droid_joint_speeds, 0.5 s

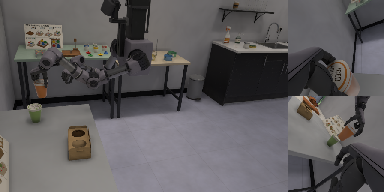R joints 10 24 120 -127 74 147, 474 -148 113, 34 14 -93, 61 72 33, 16, tips 15 25 108, 23 68 110, 5 44 75, -11 40 66, -27 37 60. L joints 61 -11 73 25 -105 -37, 668 78 225, 3 -4 -100, -52 85 -5, 80, tips 15 -1 125, 25 -99 126, 5 -92 126, -12 -42 56, -28 -40 51. Torso joints 362. Base. Camera 725 1643 855, -42 -81 -42, -90 42 9

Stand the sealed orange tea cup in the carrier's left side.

[0.00, 0.00, 0.00, 0.00, 0.00, 0.00, 0.83, 0.000, 0.000, 0.000, 0.000, 0.000, 0.000, 0.000, 0.000, 0.000, 0.000, 0.000, 0.000, 0.000, 0.000, 0.000, -0.34, 0.38, 0.72, -0.11, -0.13, 0.60, 0.33, 0.000, 0.000, 0.000, 0.000, 0.000, 0.000, 0.000, 0.000, 0.000, 0.000, 0.000, 0.000, 0.000, 0.000, 0.000, 0.000, 0.000, 0.000, 0.000]
